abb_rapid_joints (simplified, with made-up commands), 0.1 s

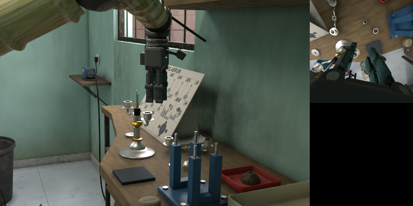R joints 122 30 65 95 -64 -81 -83, 765 -76 1049, 0 0 -100, -65 -76 0, 36. Torso joints 561. Camera 281 -1122 1259, 41 89 -20, 91 -41 1
MoveAbsJ [121.7,30.2,64.9,95.0,-63.6,-80.7,-82.6], v10, fine, tool0;
g_MoveTo 36.3;
Set_torso [561.4];

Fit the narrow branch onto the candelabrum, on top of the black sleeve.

MoveAbsJ [118.3,28.5,64.2,90.3,-65.2,-79.4,-87.9], v300, fine, tool0;
g_MoveTo 39.3;
Set_torso [560.4];
